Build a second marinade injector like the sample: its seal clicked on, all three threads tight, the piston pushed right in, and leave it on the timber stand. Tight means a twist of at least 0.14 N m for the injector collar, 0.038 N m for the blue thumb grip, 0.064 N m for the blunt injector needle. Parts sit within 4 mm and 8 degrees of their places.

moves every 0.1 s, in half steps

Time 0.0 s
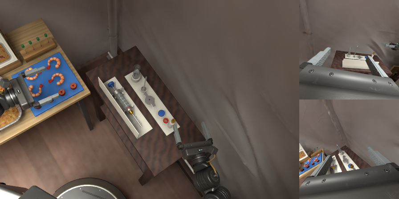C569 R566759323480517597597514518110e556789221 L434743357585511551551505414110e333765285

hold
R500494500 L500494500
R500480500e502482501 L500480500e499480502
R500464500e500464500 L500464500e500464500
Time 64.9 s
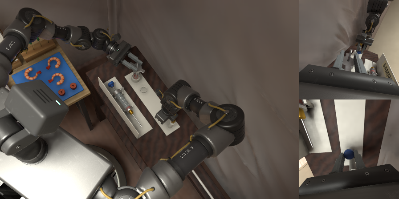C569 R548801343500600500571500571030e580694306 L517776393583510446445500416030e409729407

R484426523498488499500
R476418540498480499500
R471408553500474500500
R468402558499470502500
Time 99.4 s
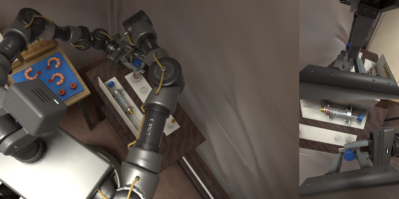C569 R514771394500600500413500550045e533686338 L517776393583510446445500416035e409728406

R502494501500440500500 L448496532500498500500
R499492502500424500500 L441494532502494501500
R498492499500422500500e494472499 L446494517502490501500
R498492499500420500500 L456494492502478504500
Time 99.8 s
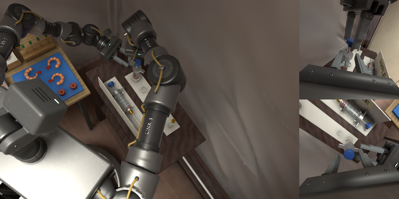C569 R514769395500600500400500502056e532682338 L506775398586511449449500414036e399725408

R501492498500424500500 L462496470503464507500
R501492498500436500500 L471496450504458509500
R498494499500452500500 L482496436503460511500
R498498499500474500500 L507500422503470511500
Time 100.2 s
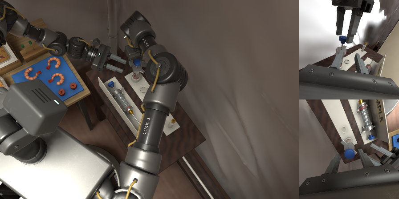C569 R514768394500600500410500456056e531678338 L500774389595518475475500403036e384722409

L531504416503480511500
L555506407502488513500
R504500500500500500500 L568510398502492513500
L580514401503498511500e604534485
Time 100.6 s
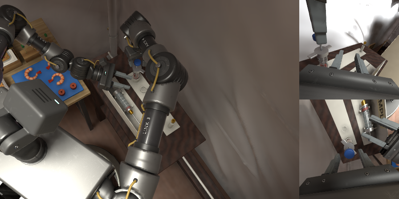C569 R515768394500600500412500453056e531678338 L510776370595526486485500401036e394729407

L591520410501504510500e618526482
L597524418501508510500e622520475
L599526419501510510500e619516468
L598524421502510508500e617510460
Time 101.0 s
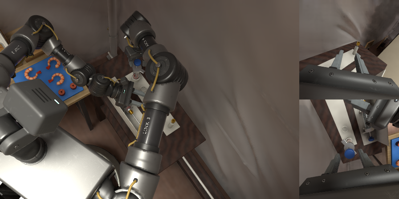C569 R515768394500600500412500453056e531677338 L529781351593533482481500402036e419734402

R498500499 L596526425502510508500e614508454
L587528440501508505500e593510453
L578532455500506504500
L563534472
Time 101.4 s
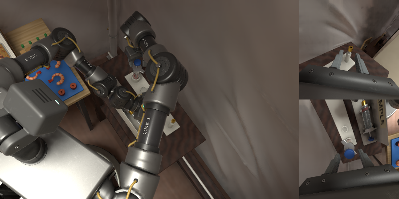C569 R515768394500600500412500453056e531677338 L548787338590537476475500403036e440737391

L550532483
L537526492
L527518493
L514510497
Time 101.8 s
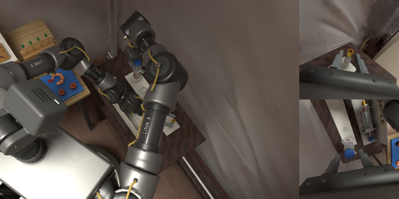C569 R515768394500600500412500453056e531677338 L557792335590537476474500403036e447740384

hold
hold
hold
hold
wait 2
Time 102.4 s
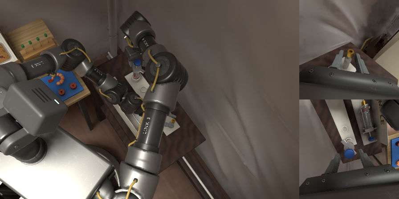C569 R515768394500600500412500453056e531677338 L558793335590537476475500403036e447740383

R501528498 L500500500500500500490
R501556498
R498568499 L502500501
R500564500
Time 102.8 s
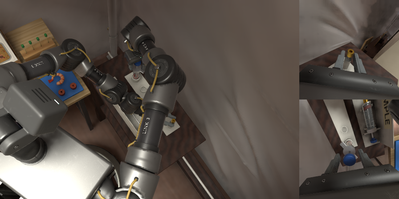C569 R515777394500600500412500453056e531684339 L558793335590538476475500403026e447740383

R500548500
R498532499500500500460 L498500499503500499474
R500514500500500500460
R500504500500500500460 L500500500500500500500
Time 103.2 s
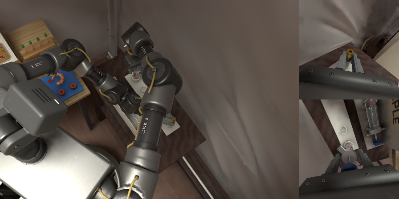C569 R515785394500600500412500453048e530690339 L558793335590537477474501403017e447740383

R500500500500500500460
R500500500500500500490
R500500500500500500490
R500496500500500500490
R500472500
